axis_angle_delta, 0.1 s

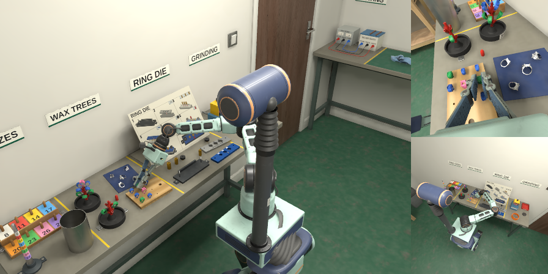R 563 176 48, 5 69 -73, 100 -7 1, 13. Base. Camera -562 857 1135, 59 -59 -55, -72 -69 -3

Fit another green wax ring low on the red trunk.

position: -0.1 0.0 1.1; rotation: -0.48 -0.03 -0.88 0.6; gripper: 1.2
base: 0.0 0.0 0.0
